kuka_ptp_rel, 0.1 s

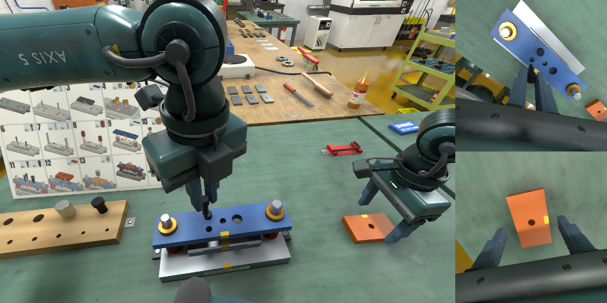R joints 92 90 -94 132 -91 89 135, 305 -351 49, 0 0 -100, 100 -4 0, 76. L joints 107 15 -82 114 -70 95 -50, 305 -4 180, 1 1 -100, 49 -87 -1, 13. Torso joints 339. Base. Head -8 40. Camera 114 -12 427, 76 -11 -64, -14 -99 0

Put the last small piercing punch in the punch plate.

R: PTP_REL {A1 -0.03, A2 0.06, A3 -0.03, A4 -0.04, A5 -0.02, A6 -0.06, A7 -0.10}
L: PTP_REL {A1 -0.15, A2 -0.14, A3 -1.02, A4 0.25, A5 -0.58, A6 -0.94, A7 0.08}
L: GRIP(0.4)
